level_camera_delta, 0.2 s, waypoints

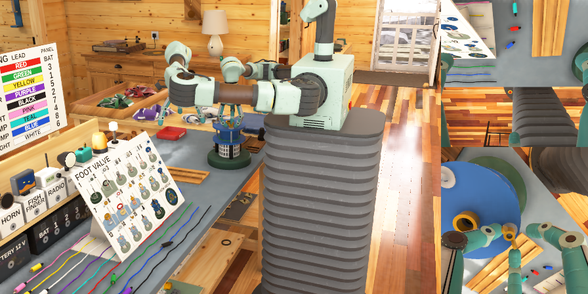R 38 618 1862, 0 100 0, -14 0 -99, 35, tips 0 -26 147, 22 13 146, -22 13 147. L -153 518 1631, 0 100 0, -13 0 99, 142, tips 0 88 144, 76 -44 143, -76 -44 143. Base. Camera 1601, 0 36 93, 100 1 0

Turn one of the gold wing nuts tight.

R497500501500571500501t500500501i500500500m500500500 L500500500i500500500m500500500 B500500500
